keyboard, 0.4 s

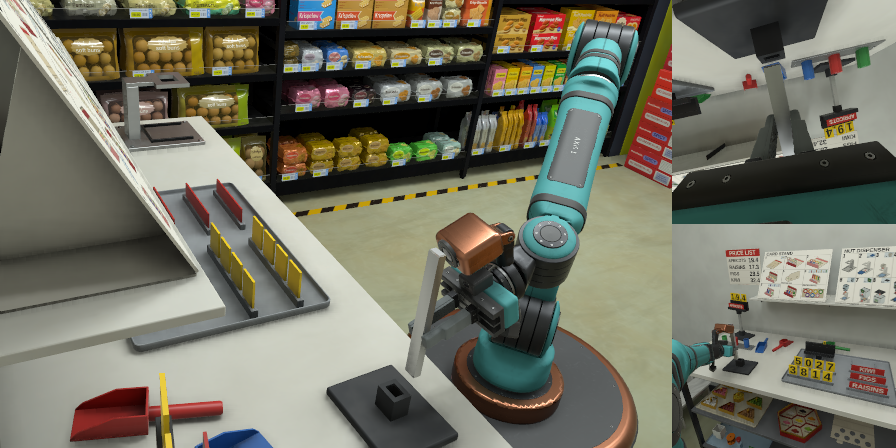R 173 537 703, -80 34 -50, 53 0 -85, 19. Camera 678, 5 48 88, 100 -10 0

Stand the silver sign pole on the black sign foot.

> a21 f14 s13 x19
